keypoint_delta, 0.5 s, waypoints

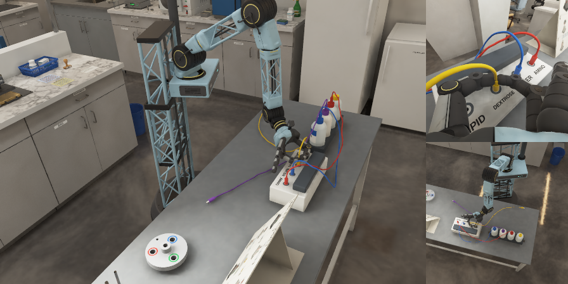R 315 927 1226, 30 38 -87, -95 1 -32, 0, tips 0 -15 155, 30 117 163, 0 9 157, -30 115 165. Base. Camera 1039, -3 55 83, 100 6 0

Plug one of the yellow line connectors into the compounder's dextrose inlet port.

R499514502501501500501501500t500521487i500486509m500469476r500493505 B500500500
